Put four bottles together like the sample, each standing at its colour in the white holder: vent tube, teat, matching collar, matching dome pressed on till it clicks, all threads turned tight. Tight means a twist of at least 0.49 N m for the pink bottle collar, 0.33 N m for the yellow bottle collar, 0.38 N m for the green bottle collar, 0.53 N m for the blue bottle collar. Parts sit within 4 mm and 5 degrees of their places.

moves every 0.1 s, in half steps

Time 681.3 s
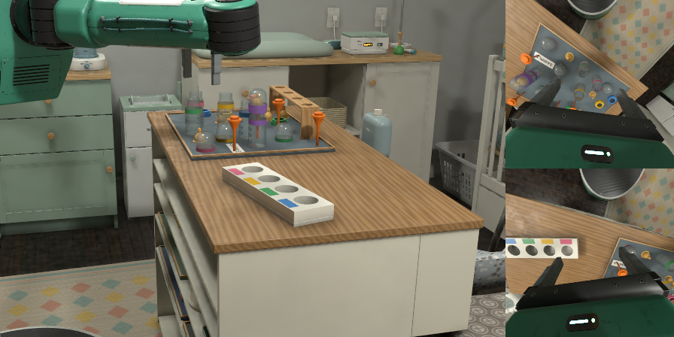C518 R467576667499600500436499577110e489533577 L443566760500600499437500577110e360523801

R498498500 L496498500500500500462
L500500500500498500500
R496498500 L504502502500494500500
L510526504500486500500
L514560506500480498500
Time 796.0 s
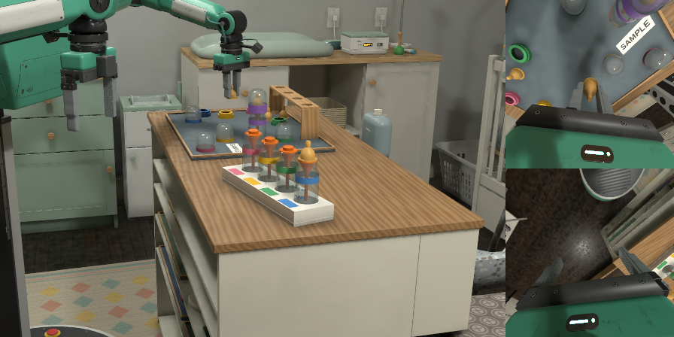C518 R427576556500600501533499594110e361533491 L483604759500600500432500427025e402528806

L524446398500502500500
L524448398500504500500
L524448396
L526454394498502500500
L526464392498504500500
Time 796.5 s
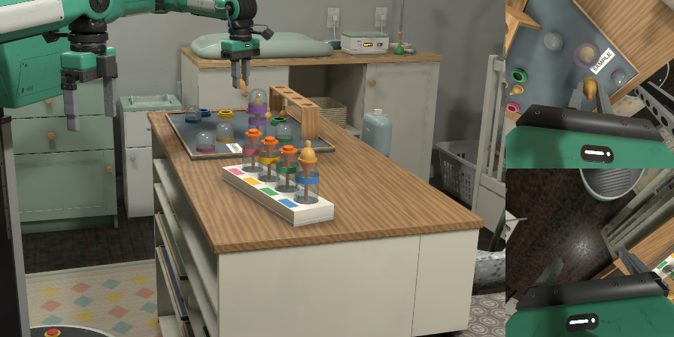C518 R427576556500600501533499594110e361533491 L490592732500600500430500428025e423533801

L526478390
L526490388500502500500
L528500386500502500500
L526506386500504500500
L526508386
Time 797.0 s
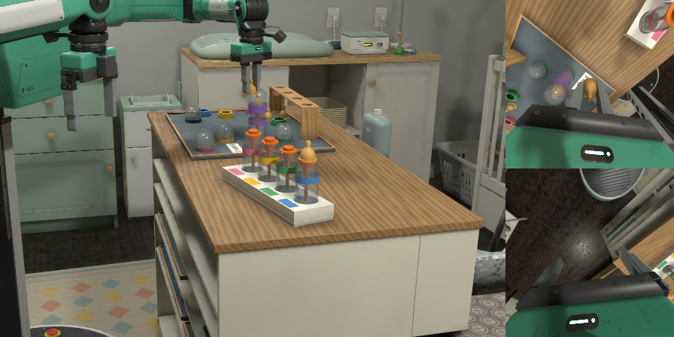C518 R427576556500600501533499594110e361533491 L497591703499600500428500430025e450539786

L526508388498504498500e588516418
L526508388e584514410
L526508388500504498500e578512408
L526510386
L528508386498504500500
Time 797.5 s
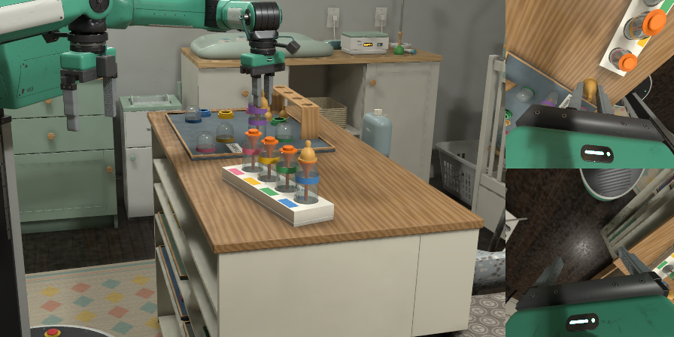C518 R427576556500600501533499594110e361533491 L505593673500600501426500432025e471543763

L526508388
L526508390
L526508388500504498500
L526508388
L526508388500504500500
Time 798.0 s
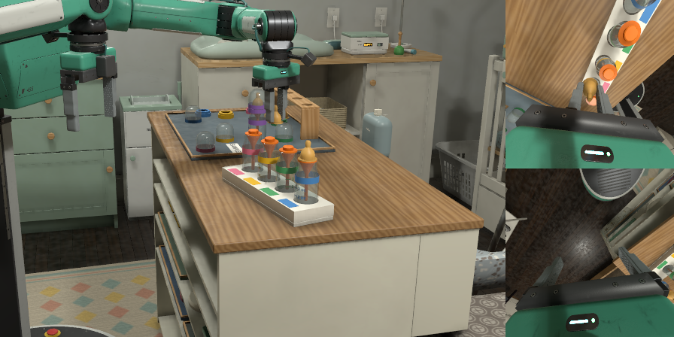C518 R427576555500600501533499594110e361533491 L512596644500600500424500435025e484546735

L526510390
L526508394498502498500
L524508402498504498500
L518506426
L510504452
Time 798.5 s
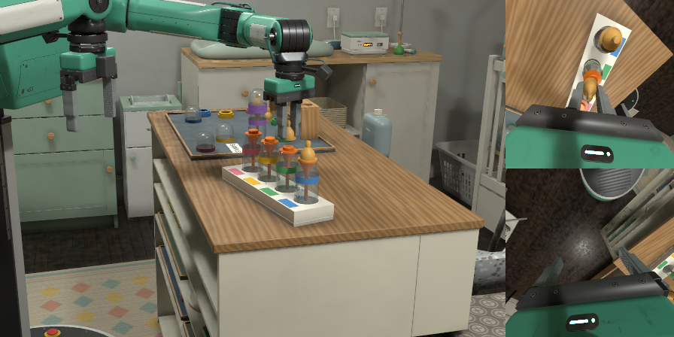C518 R427576555500600501533499594110e361533491 L519598619500600500423500436025e488547709

L506500480
L502498496
hold
hold
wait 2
L498498504
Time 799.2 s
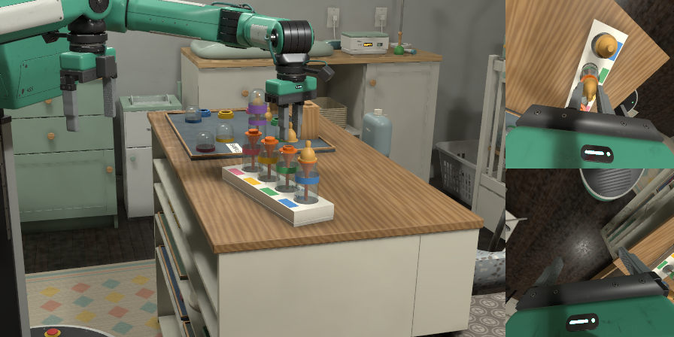C518 R427576555500600501533499594110e361533490 L519598617500600500423500436025e488547705

L498498506
hold
hold
hold
L496510504
L494518506
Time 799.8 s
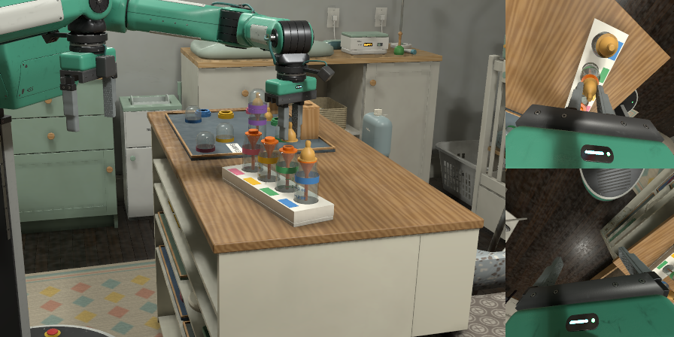C518 R427576555500600501533499594110e361533490 L519599617500600500423500436025e488547706

L496520506
L498514504
L500508502
hold
hold
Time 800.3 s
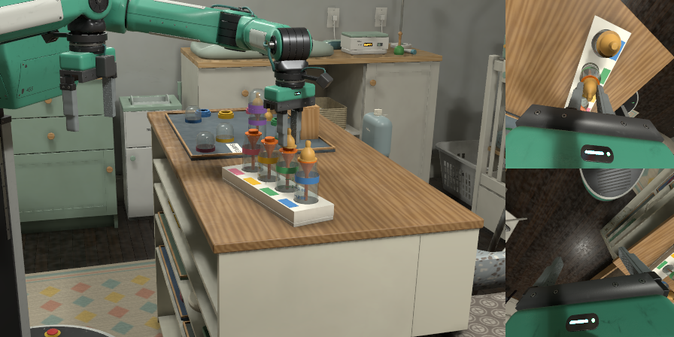C518 R427576555500600501533499594110e361533490 L519602618500600500423500436025e488549706

hold
L498504504500500500504
L498506504
L500506502
L500506502
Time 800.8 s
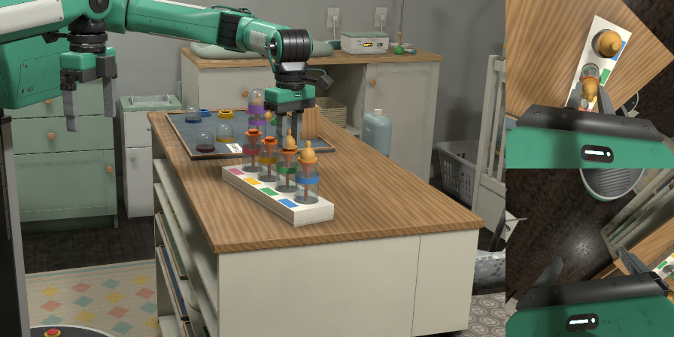C518 R427576555500600501533499594110e361533491 L519603618500600500423500436029e487549706

L498508502
L498506502
hold
hold
hold
L498500504500500500527
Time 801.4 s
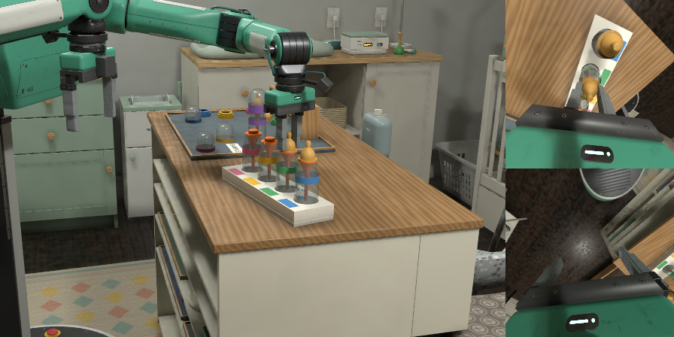C518 R427576555500600501533499594110e361533491 L519605618500600500423500436030e487550706

hold
hold
hold
L498486502
L498466504
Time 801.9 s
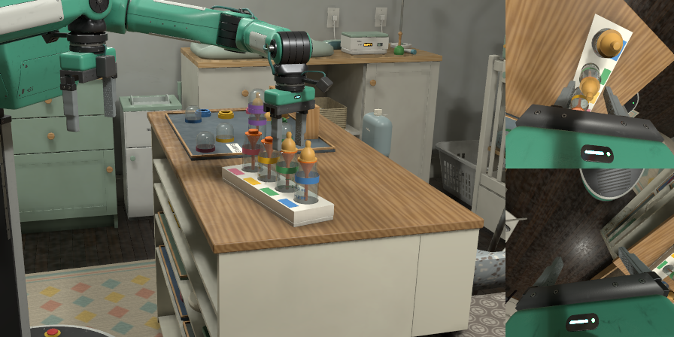C518 R427576555500600501533499594110e361533490 L518603618500600500423500436056e487550706

L498446522500496500500
L498434550498492498500
L496444580498486498500
L494468602496482498500
L494490612496480498500
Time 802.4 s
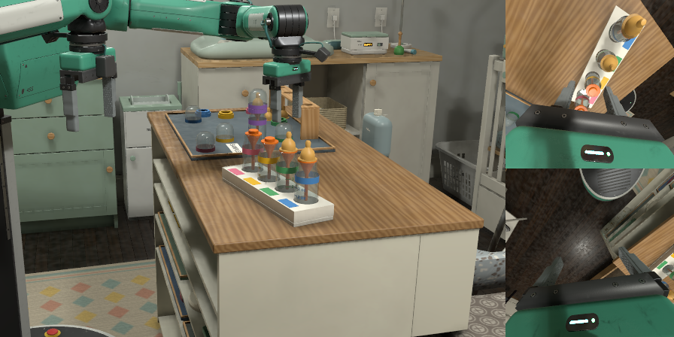C518 R427576555500600501533499594110e361533491 L518592635502600498430500428056e487544722

L494498616498480498500
L494498614498480496500e472492604
L494498614498480496500e466492602
L492498614498480498500
L494498614498480498500
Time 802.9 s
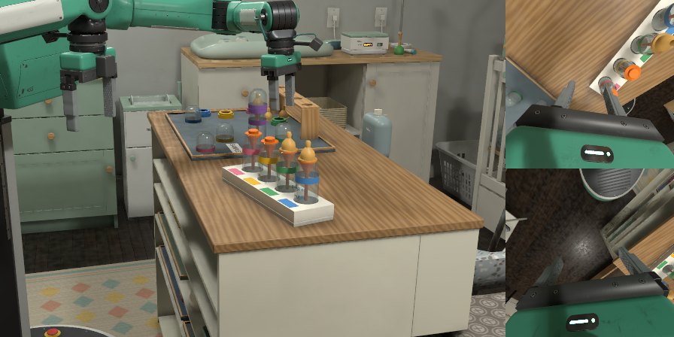C518 R427576556500600501533499594110e361533490 L516591665505600496444500417056e478544750

L494498614498480498500
L494498614498480496500
L492498614500480496500
L492498614500480496500
L492498614500480498500
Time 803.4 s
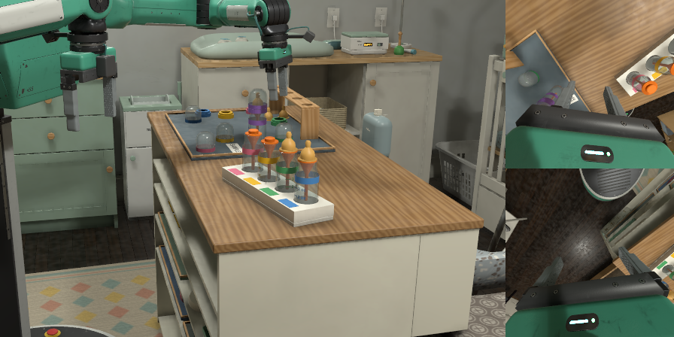C518 R427576556500600501533499594110e361533491 L515591694509599496461500408056e463542774

L494496614498480496500
L494496614498480496500
L492498614500480496500
L492498612500480496500
L492498612500480496500
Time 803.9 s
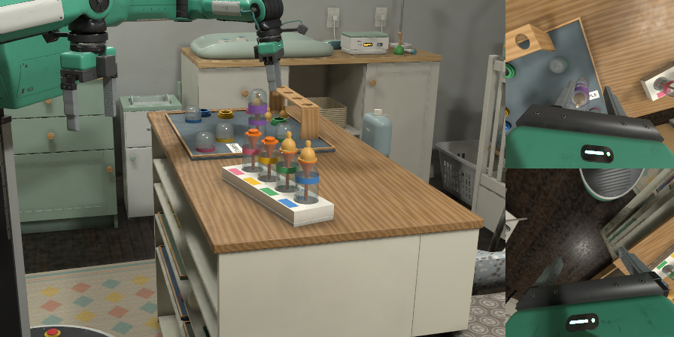C518 R427576556500600501533499594110e361533491 L514591724513599497478500402056e443539791

L492502614500480496500
L492508612500480496500
L492518610500480496500
L494526608500480496500
L494532608500480496500
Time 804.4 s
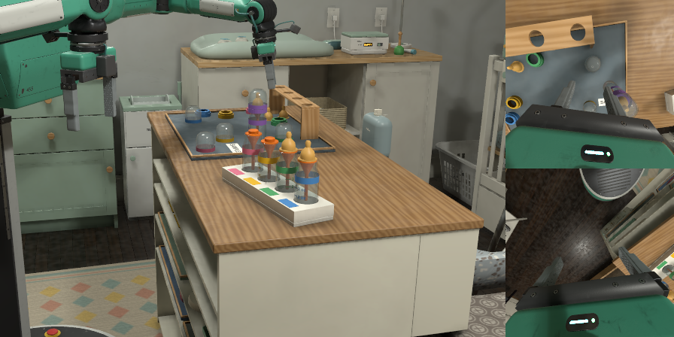C518 R427576556500600501533499594110e361533491 L512596753517599499496499400056e424533801

L492536606500482496500
L492540606502482496500e460492516
L492540604502482496500
L494538604500480496500
L492540606500482496500
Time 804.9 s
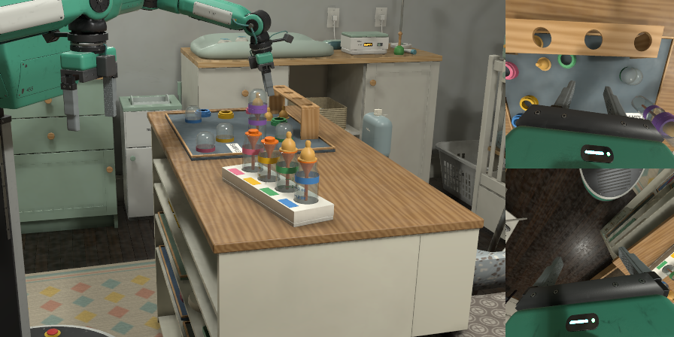C518 R427576556500600501533499594110e361533491 L511606778520598502512500401056e413530804

L492538604502482496500
L492538604502482496500
L492538602502482496500
L492536598502482496500
L492530582502484496500
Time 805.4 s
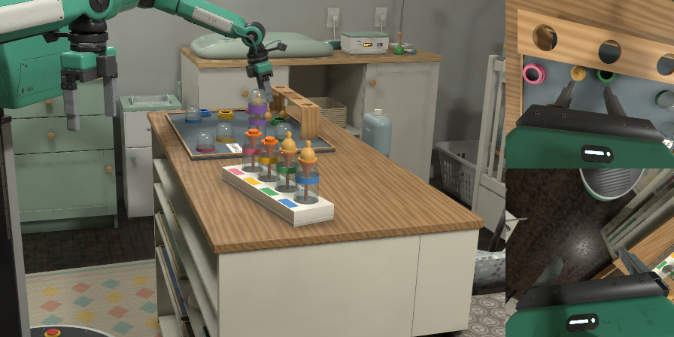C518 R427576556500600501533499594110e361533491 L510618808522597507529500404056e411529805

L494520558500490498500
L496510532500494498500
L498502512
hold
hold
hold
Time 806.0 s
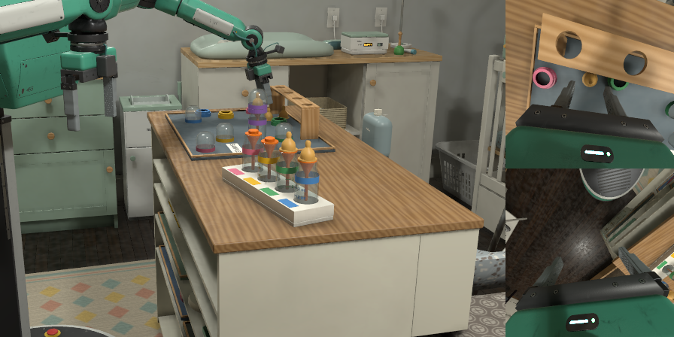C518 R427576556500600501533499594110e361533491 L509620814523597507533499406056e411529804

hold
hold
L496496496
L496496494
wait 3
L500516498500500500494
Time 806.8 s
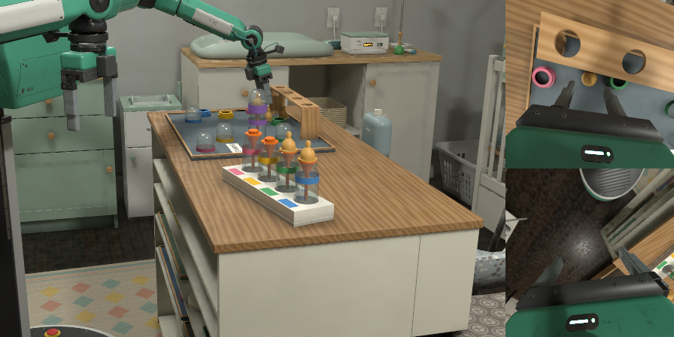C518 R427576556500600501533499594110e361533491 L509620814523597508533499406056e411529805

L502536498
L502554498
L502556500
L504544502
L510522502
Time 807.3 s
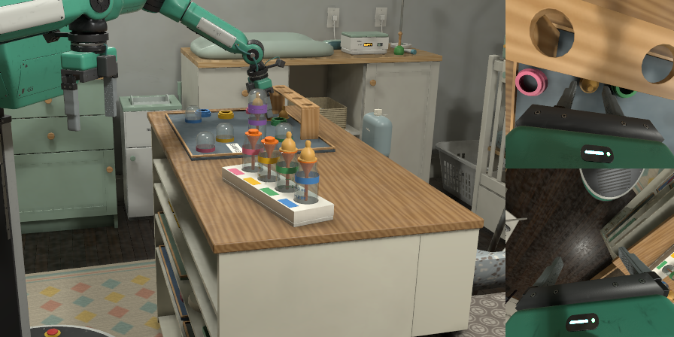C518 R427576556500600501533499594110e361533491 L511632814523597507533499406050e417532803

L506506502
hold
hold
hold
L498498498500500500473
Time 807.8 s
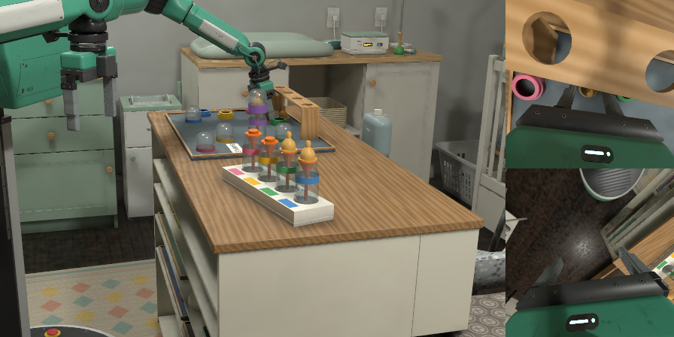C518 R427576556500600501533499594110e361533491 L512634814523597508533500406050e419532803

hold
hold
hold
L498496500
hold
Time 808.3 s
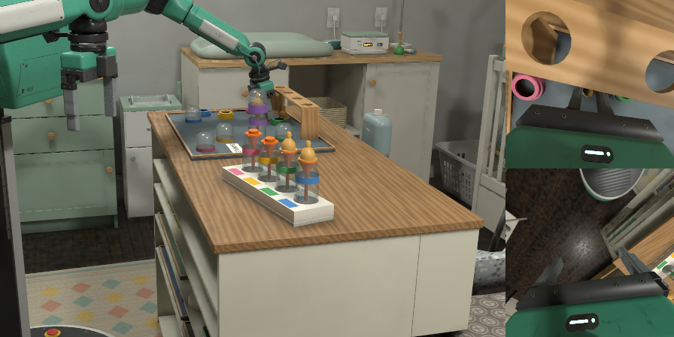C518 R427576556500600501533499594110e361533491 L512634814523597508533500406025e419533803

hold
L496494498
L492484496
L488470496
L486444496e470490510
L490412498e462488510
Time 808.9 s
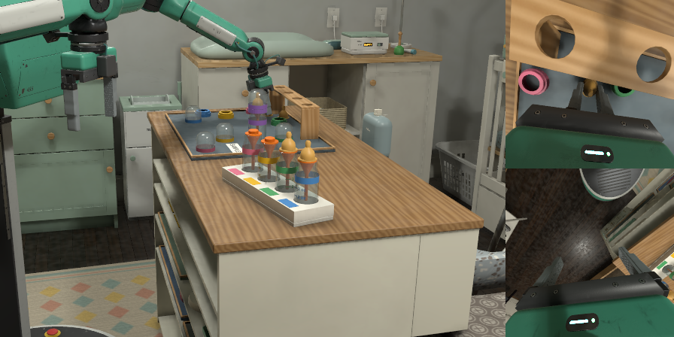C518 R427576556500600501533499594110e361533491 L510628814523597508533500406025e415531804

L494392488e460488510
L496390472500502500500e462492508
L498406444500504500500e474490504
L496432418500506500500e486492502
L494452396502510500500e498496500
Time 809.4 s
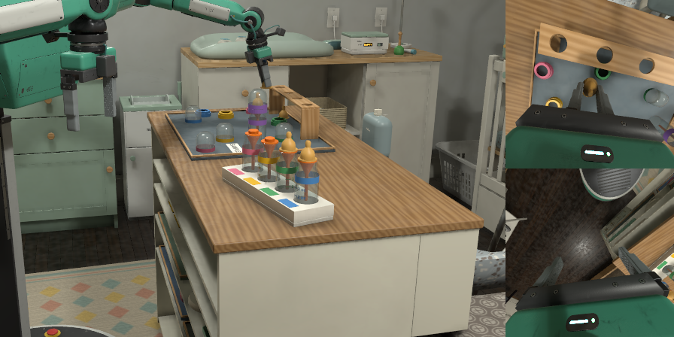C518 R427576556500600501533499594110e361533491 L509604803523597507530500405025e406528805

L494464388500510500500e502502500
L494470386500510500500e514508498
L494472386500510500500
L494472386500510500500
L494472386498510500500
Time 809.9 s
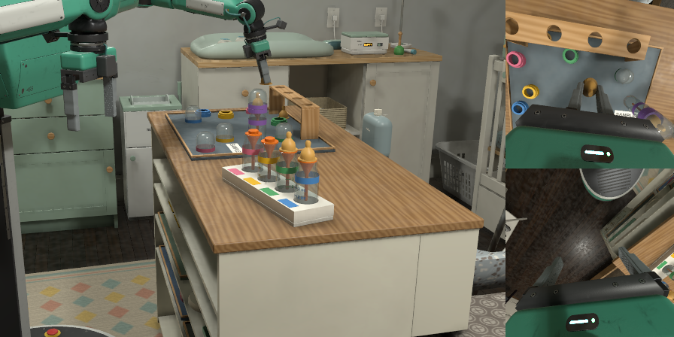C518 R427576556500600501533499594110e361533491 L508596773524597506521500402025e409529805

L494472386498510500500
L494472384500510500500
L494474384500510500500
L494476384500508500500
L494482384498508500500
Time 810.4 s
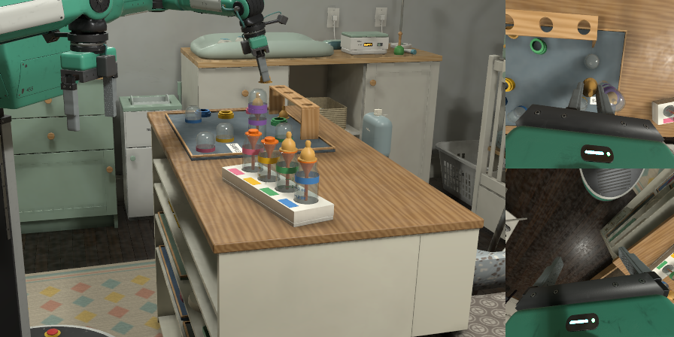C518 R427576556500600501533499594110e361533491 L507589743524597503513500401025e422533801

L494488384498510500500
L494496384500510500500
L492502382500510500500e586520456
L492506382500510500500
L494506384498510500500
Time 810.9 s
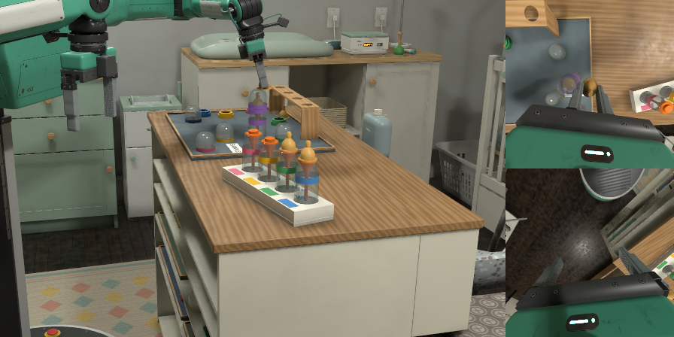C518 R427576556500600501533499594110e361533491 L506588716524597501505500400025e443538791

L492512382498510500500
L494512384500510500500
L494514384500510500500
L494514384498510500500
L492514384498510498500
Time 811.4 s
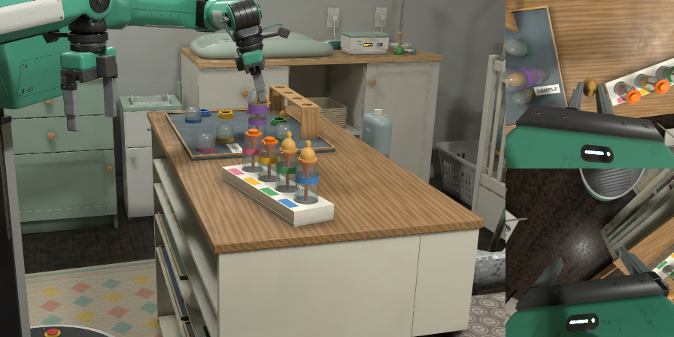C518 R427576556500600501533499594110e361533491 L505592682524597499495500400025e464545772

L492512384500510498500e568516404
L492512384500510500500
L494510384500510500500
L494512388498510500500
L494512390498510500500
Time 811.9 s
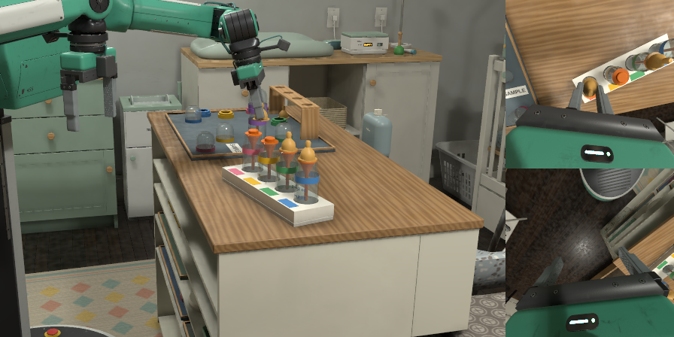C518 R427576555500600501533499594110e361533491 L503596652524597497486500401025e479550746

L494510408498508500500
L494506434500506498500
L496502464500504498500
hold
hold
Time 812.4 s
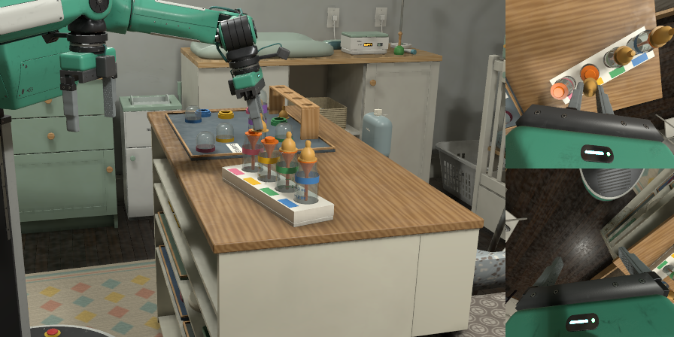C518 R427576555500600501533499594110e361533491 L503598636524597496481500402025e484552732

L498498504
hold
hold
hold
L498500504
L498500506
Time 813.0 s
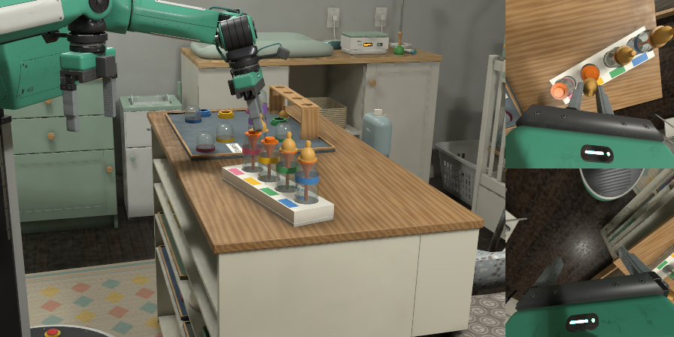C518 R427576555500600501533499594110e361533491 L502598637524597495481500402025e484552732

hold
hold
hold
L514498500
L528498498
L528500496
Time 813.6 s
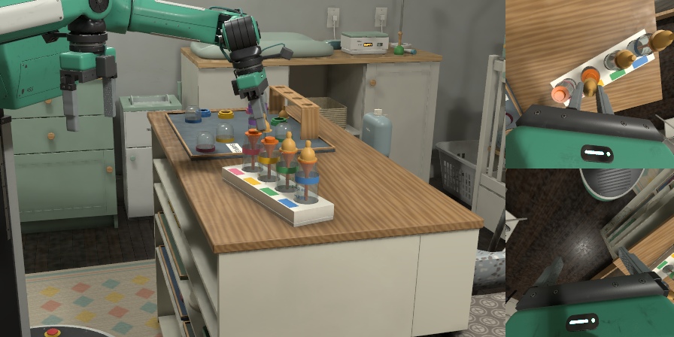C518 R427576555500600501533499594110e361533491 L505598637524597496481500402025e484552732

L520502496
L510508500
L502514502
L500518502
L500518502
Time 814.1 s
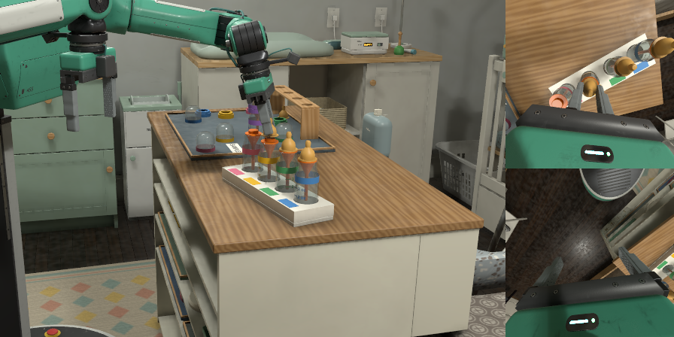C518 R427576555500600501533499594110e361533491 L509601636524597495481500402025e484553731

hold
hold
hold
L498504502500500502505
L498506502
L498508502
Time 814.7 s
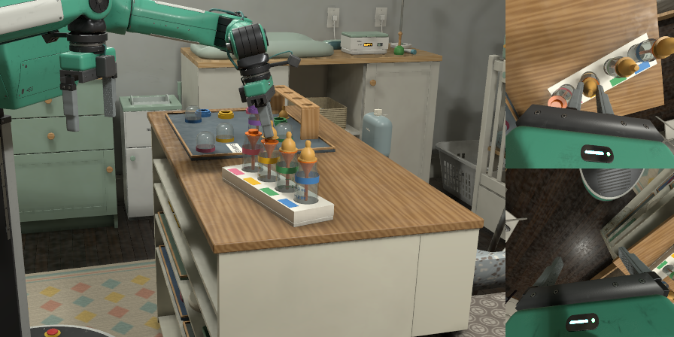C518 R427576555500600501533499594110e361533491 L509602636524597495481500402025e484554731

L498512502500500500500
L498514502
L498514502
hold
L498508502
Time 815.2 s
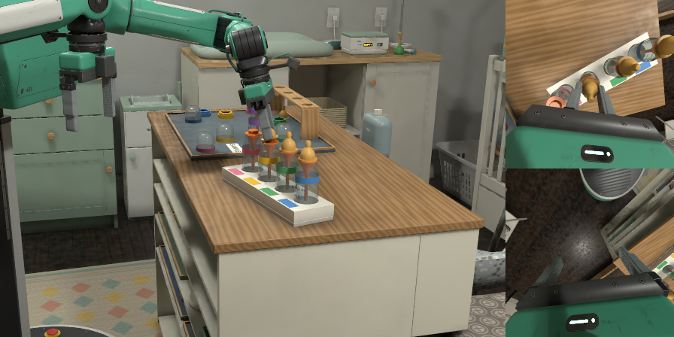C518 R427576555500600501533499594110e361533491 L508603636524597495481500402030e484554731

hold
hold
hold
L498498502
hold
hold
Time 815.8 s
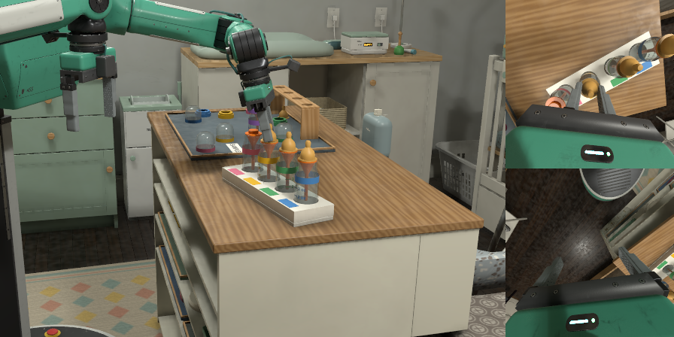C518 R427576555500600501533499594110e361533491 L508604636524597495481500402030e483555731

L498498502500500500526
hold
hold
hold
L500486502e502490500
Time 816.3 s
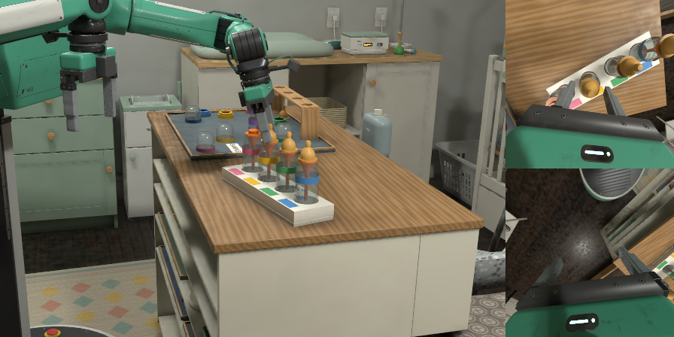C518 R427576555500600501533499594110e361533491 L508604636524597495481500402056e483555731

L498466502e504480500
L498442514500498498500e504468508
L498424534500498496500
L500432562498494494500
L502462594498492492500
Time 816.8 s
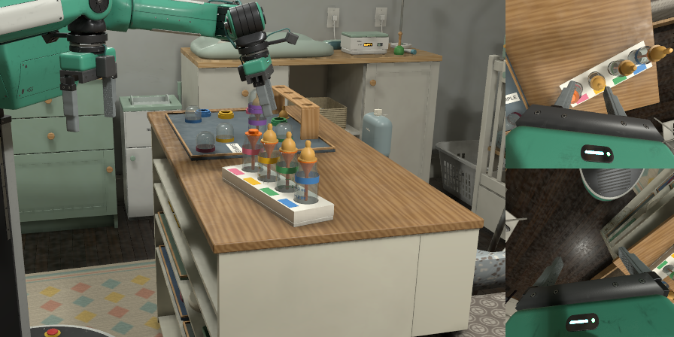C518 R427576555500600501533499594110e361533491 L509590645527596495484500401056e483547737

L502490614498490490500
L502498620498490490500
L500500618500490490500
L500498616500492488500
L500498616500492488500
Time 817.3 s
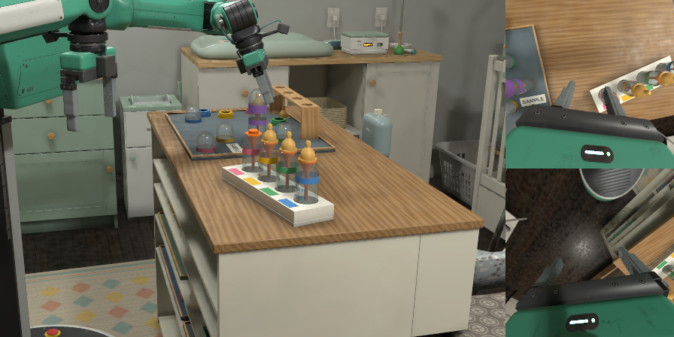C518 R427576556500600501533499594110e361533491 L509589675537593497492499400056e469546765

L500498618500490488500e426484590
L502496618500490488500e422476584
L500498618500490490500
L500498616500490490500
L500496616502490488500
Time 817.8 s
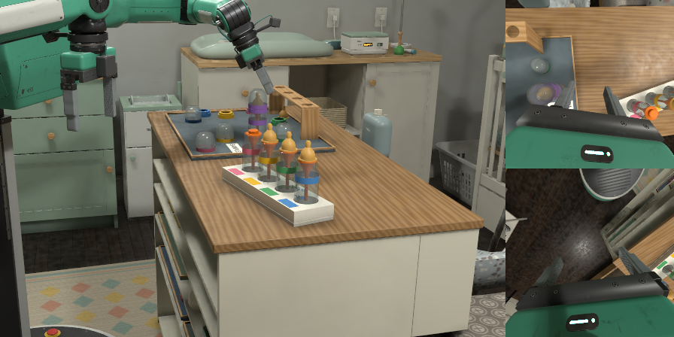C518 R427576556500600501533499594110e361533491 L510589706546589500501499400056e447540788

L500496616502490488500
L500496616502490490500
L500500616502490490500
L500506616502490488500
L498518614502490488500
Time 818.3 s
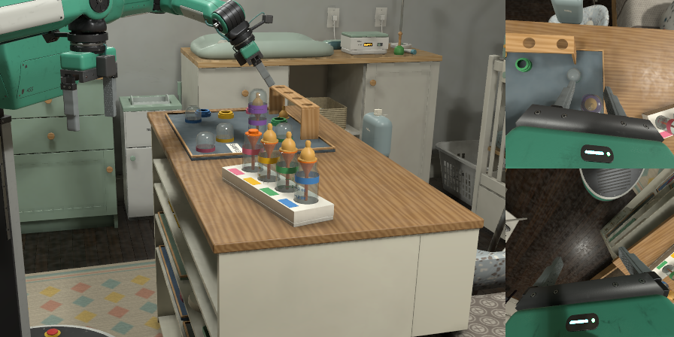C518 R427576556500600501533499594110e361533491 L510590736555583506510500401056e422533802

L498528612502492488500
L498538608502492490500
L500544606502492490500e448482510
L500548602502492490500e460488506
L500550602502492490500e464492506
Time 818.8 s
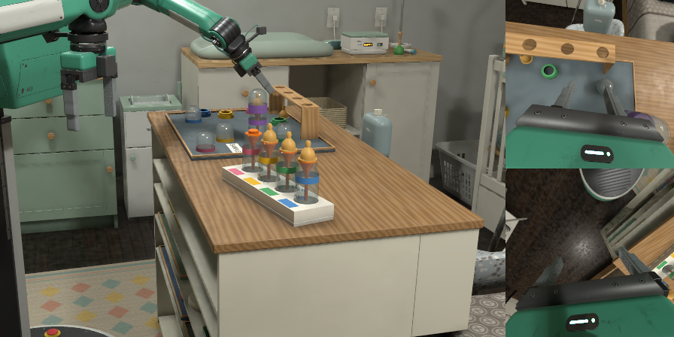C518 R427576556500600501533499594110e361533491 L511600761561579510517500401056e405526806

L498550602502490490500e472492504
L498548602502490490500
L498550602502492490500
L498550602502492490500
L498550602504492490500
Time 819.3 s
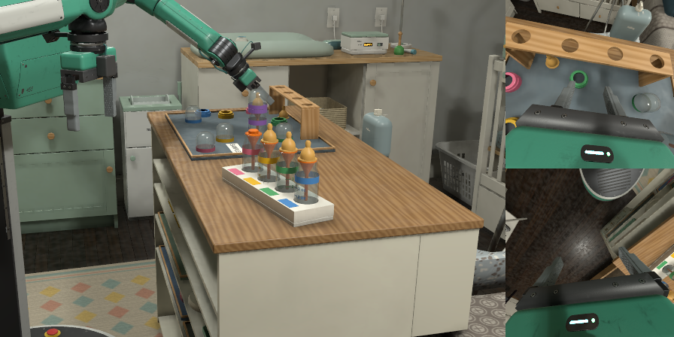C518 R427576556500600501533499594110e361533491 L511616791567572517526499403056e399525806

L498548602504492490500
L500546600504492490500
L498544596502490490500e504532502
L498538580502492492500e496540504
Re502500498 L498528558502494494500e490544502
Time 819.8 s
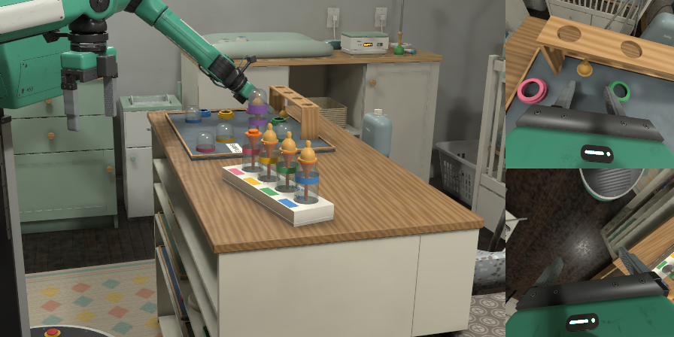C518 R427576556500600501533499594110e361533491 L511628815571566524532499405056e399532807

L498514534e492530500
L496504512
hold
hold
hold
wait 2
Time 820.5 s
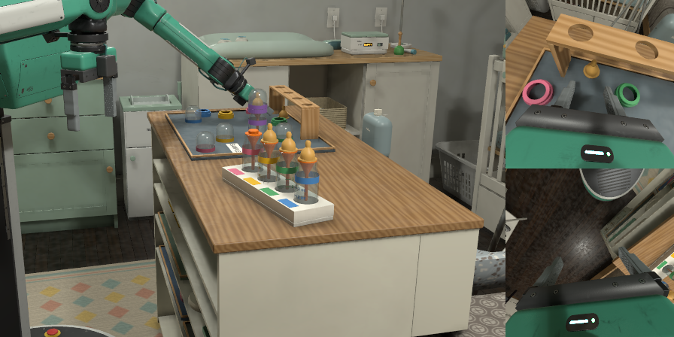C518 R427576556500600501533499594110e361533491 L511629818571566525533499406056e398536807

L498496496
hold
hold
hold
L510500504
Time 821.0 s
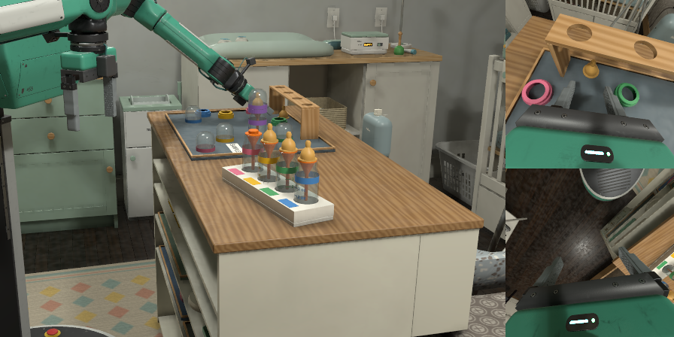C518 R427576556500600501533499594110e361533491 L511629817571566525533499406056e398536807

L526506508
L540508510
L544508514
L542508514
L534506512
